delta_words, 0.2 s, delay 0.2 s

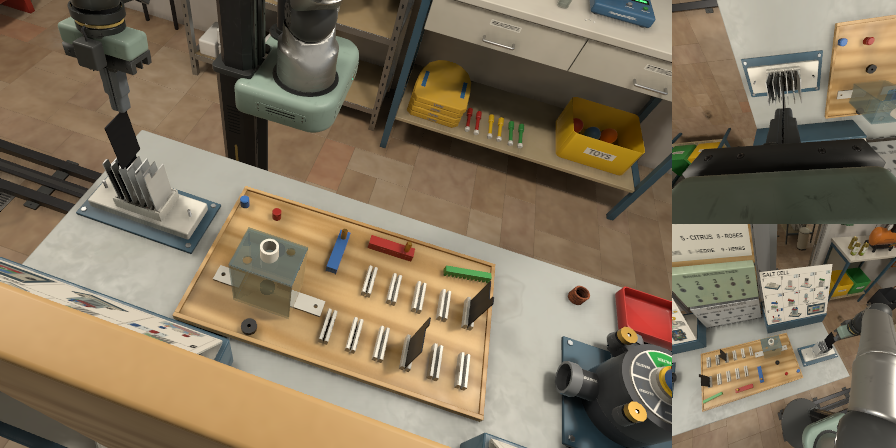R -287 497 564, -2 99 -14, 95 -3 -31, 1. Base. Camera 757, 10 81 58, 99 -13 0

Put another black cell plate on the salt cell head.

R right 2 down 44 tipaway 0 close 1 B500500500
